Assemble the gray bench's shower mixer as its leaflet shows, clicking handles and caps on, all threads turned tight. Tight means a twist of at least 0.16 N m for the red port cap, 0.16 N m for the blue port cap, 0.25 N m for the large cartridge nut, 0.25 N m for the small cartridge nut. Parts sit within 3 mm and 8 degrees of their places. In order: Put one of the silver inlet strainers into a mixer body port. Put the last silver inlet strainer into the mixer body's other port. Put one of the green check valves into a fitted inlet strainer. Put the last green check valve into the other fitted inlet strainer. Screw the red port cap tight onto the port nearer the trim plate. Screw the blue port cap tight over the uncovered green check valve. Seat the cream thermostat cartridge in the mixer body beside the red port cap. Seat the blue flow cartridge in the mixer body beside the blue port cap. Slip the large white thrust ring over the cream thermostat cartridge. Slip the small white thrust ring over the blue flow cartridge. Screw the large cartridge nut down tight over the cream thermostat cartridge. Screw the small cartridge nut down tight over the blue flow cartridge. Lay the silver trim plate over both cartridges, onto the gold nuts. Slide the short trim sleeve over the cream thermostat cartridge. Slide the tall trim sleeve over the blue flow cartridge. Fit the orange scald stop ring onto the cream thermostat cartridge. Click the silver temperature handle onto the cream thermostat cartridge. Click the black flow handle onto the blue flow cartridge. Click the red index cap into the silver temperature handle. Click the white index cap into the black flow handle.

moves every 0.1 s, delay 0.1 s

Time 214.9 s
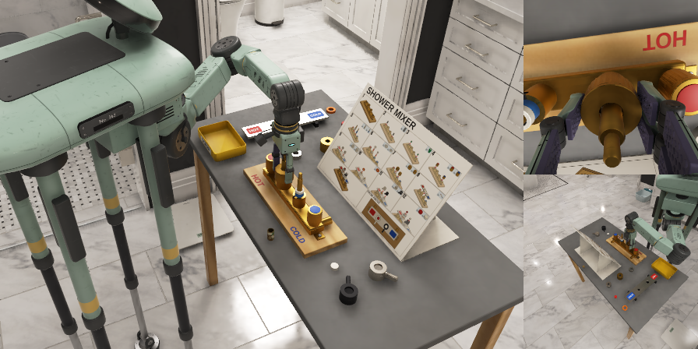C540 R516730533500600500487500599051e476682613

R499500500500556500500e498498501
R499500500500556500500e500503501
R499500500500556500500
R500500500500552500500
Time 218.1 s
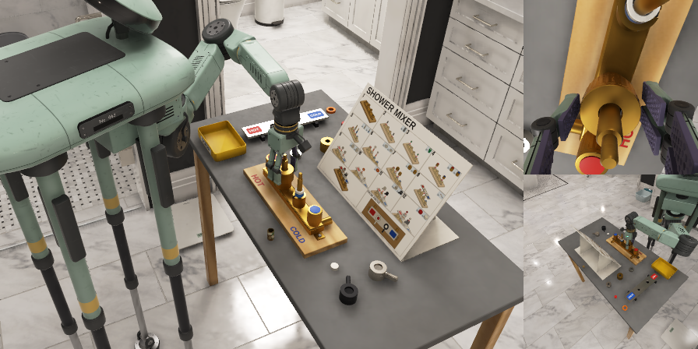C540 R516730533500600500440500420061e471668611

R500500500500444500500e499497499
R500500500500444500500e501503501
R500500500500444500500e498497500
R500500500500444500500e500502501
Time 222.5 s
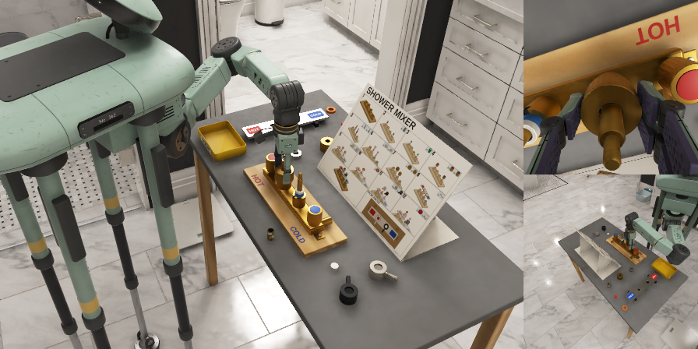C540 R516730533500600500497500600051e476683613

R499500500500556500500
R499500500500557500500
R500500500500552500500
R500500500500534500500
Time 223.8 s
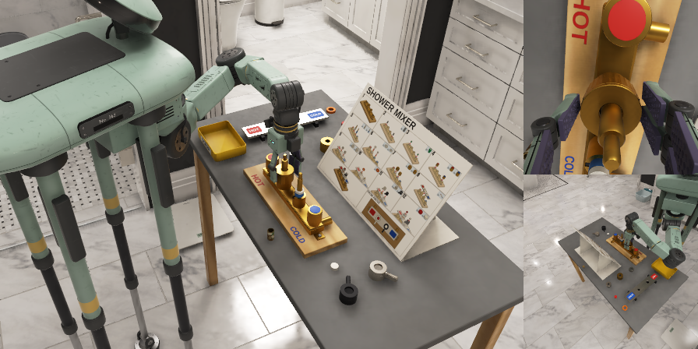C540 R516730533500600500582500557062e479691613

R500500500500488500500
R500500500500466500500
R499500500500449500500
R500500500500442500500e491475501
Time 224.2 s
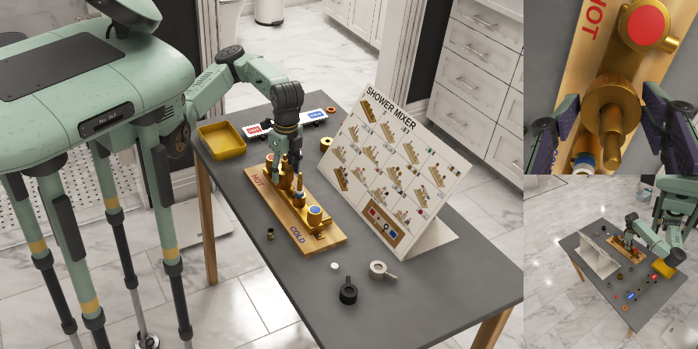C540 R516730533500600500553500585061e478687613

R500499500500442500500
R500499500499441500500
R500500500499442500500
R500500501500441500500
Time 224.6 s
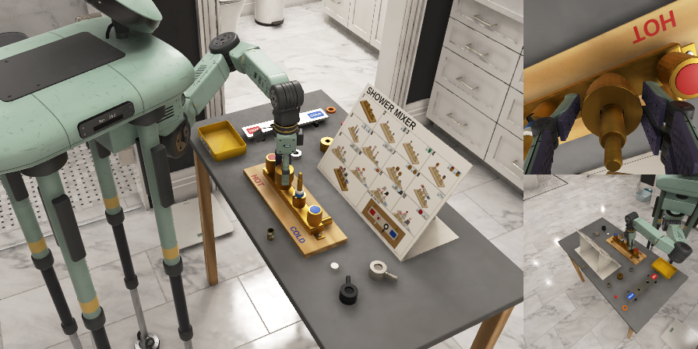C540 R516730533500600500484500599061e475679613

R500500500500442500500
R500500500500441500500
R500500500499441500500e494488498
R500500500499443500500e499499499
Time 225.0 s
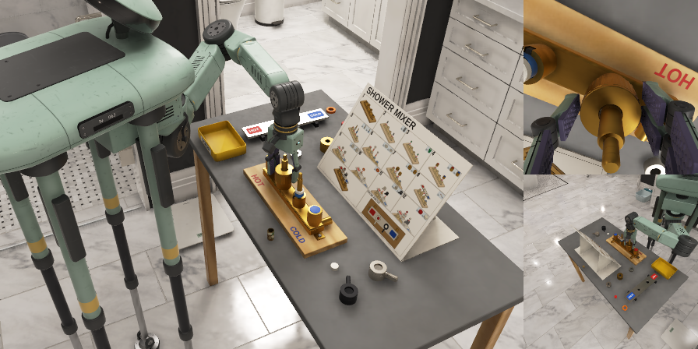C540 R516730533500600501416499555061e471669611

R500500500500443500500e501503501
R500500500500442500500e500500500
R500500500500441500500e500500500
R500500500500442500500e499499500
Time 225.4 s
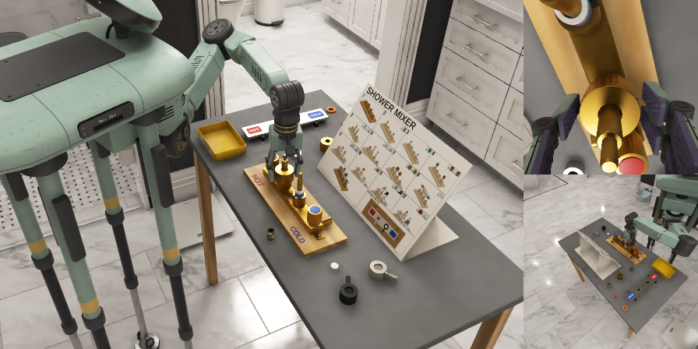C540 R516730533500600500405500468061e471668611

R500500500500441500500e500499500
R500500500500442500500e499499500
R500500500500442500500e499499500
R500500500500442500500e501504501
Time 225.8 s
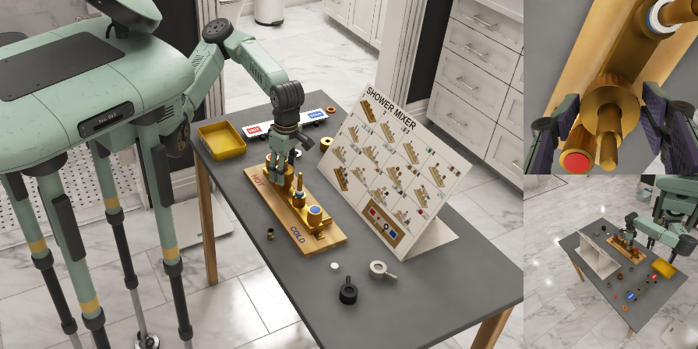C540 R516730533500600500451500413061e471668611

R500499500500442500500e500499500
R500500500500442500500e501501500
R500500500500442500500e499497499
R500500500500443500500e500501500
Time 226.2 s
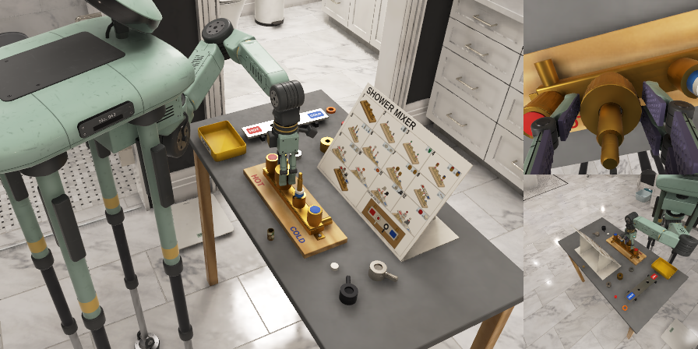C540 R516730533500600500540500408061e471668611

R500500500500442500500e499499500
R500500500500442500500e502505501
R500500500500442500500
R500500500500443500500e494483496
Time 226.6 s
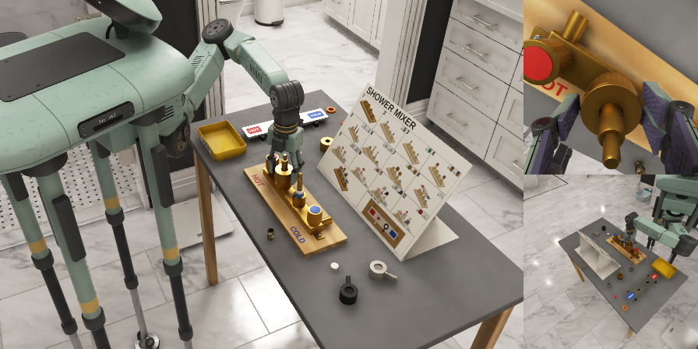C540 R516730533500600500594500467061e470668611

R500500500500454500500
R500500500499476500500
hold
R500500500
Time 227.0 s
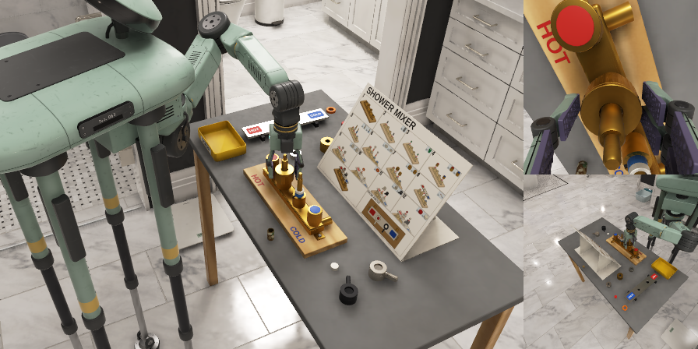C540 R516730533500600500600500508061e468663610

R500500500500501500460
R500500500500500500460
R500500500500500500460
R500500500500500500460
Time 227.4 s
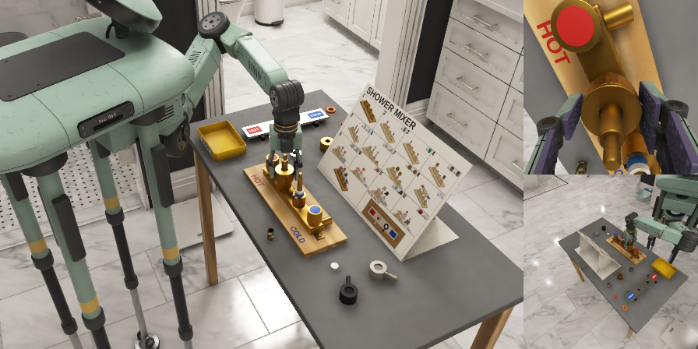C540 R516730533500600499600500508052e468663610

R500500500500500500490
R500500500500500500490
R500500500500500500490
hold
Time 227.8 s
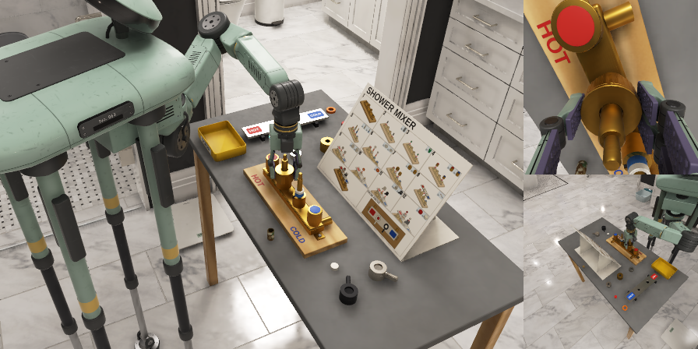C540 R516730533500600499600500508051e468663610

R500500500500513500500
R500500500500535500500
R500500500501552500500e511526506
R500500500501558500500
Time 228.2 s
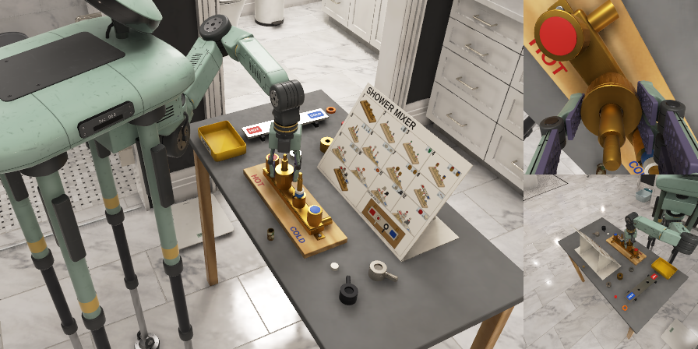C540 R516730533500600500595500468051e470668611

R500500500500559500500
R500500499500559500500
R500500499500559500500e511526502
R500500499500559500500
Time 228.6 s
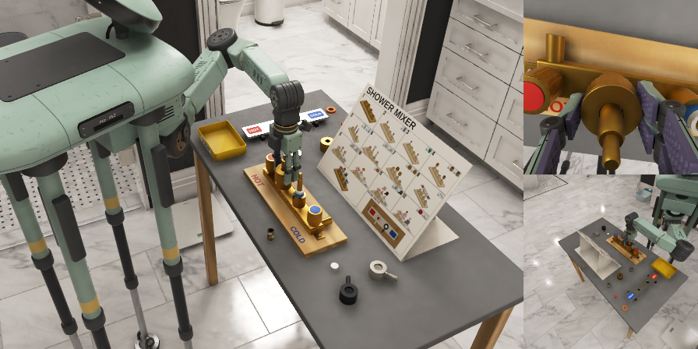C540 R516730533500600500549500413051e473676613

R500500499500559500500e507516500
R500500499500558500500e502504500
R500500499500559500500e500499500
R500500499500559500500e500499500
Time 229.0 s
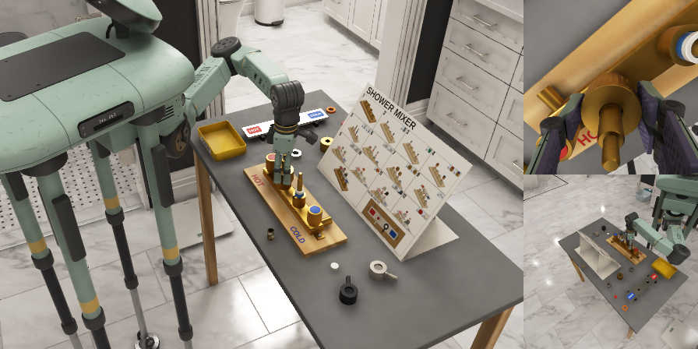C540 R516730533500600500459500409051e476683613

R500500499500560500500e502504500
R500500499500558500500e500498500
R499500499500559500500e500499500
R499500499500559500500e498494500
